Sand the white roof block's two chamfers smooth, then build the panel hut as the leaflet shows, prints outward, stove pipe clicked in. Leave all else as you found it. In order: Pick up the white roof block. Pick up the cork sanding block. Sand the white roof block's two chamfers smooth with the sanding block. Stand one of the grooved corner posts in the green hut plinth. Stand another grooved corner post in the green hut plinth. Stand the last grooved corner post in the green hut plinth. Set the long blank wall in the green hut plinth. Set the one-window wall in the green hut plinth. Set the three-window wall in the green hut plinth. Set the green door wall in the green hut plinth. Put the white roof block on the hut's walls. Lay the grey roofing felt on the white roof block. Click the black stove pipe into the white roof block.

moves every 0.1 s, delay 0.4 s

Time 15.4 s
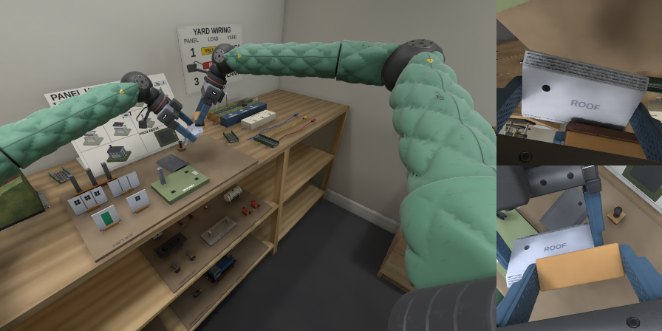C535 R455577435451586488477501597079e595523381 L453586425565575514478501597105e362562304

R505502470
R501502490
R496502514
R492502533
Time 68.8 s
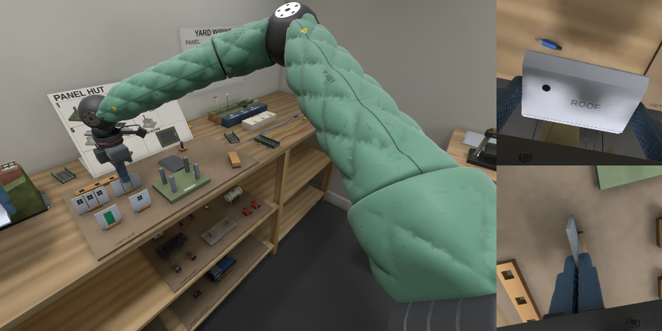C534 R405606384500600499573500432002e525507382 L372583317513598488568500573105e312543210

R507466501501462500500
R508464502500455500500
R508466503500453499500
R510470504500451499500e507506504
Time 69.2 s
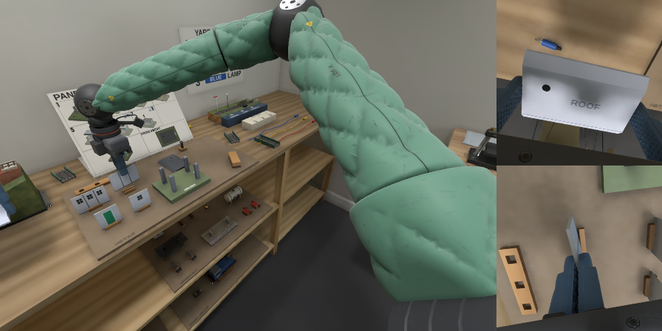C534 R406597384500600500587500450002e528504381 L372582317513598488568500573105e312543210

R514476504500450499500e509508505
R520484507500450499500e515512507
R524493508500451499500e517516508
R528497510500450499500e521519509
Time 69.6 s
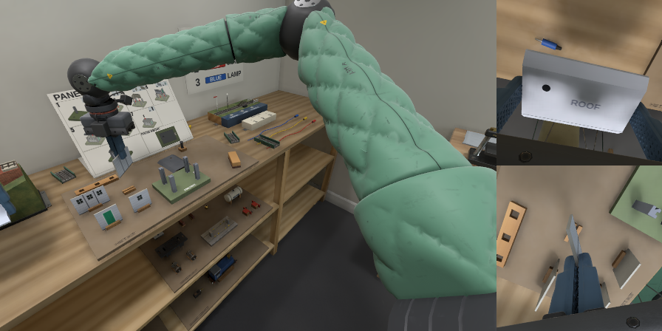C534 R409583386501600500599499514002e534504382 L372582317513598488568500573105e312543210

R528498510500450499500e521518508
R527499509499452499500e519517507
R527499509499451499500e519516506
R528499509500451498500
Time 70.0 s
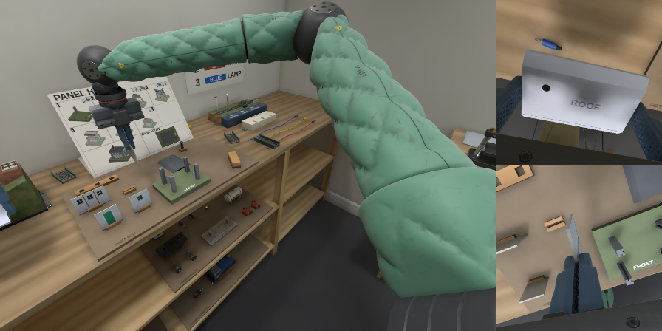C534 R418579389502600502564498577002e544509385 L372582317513598488568500573105e312543210

R528499510500450498500
R526502509499451498500
R524506509499453498500e515516504
R518510506499460499500
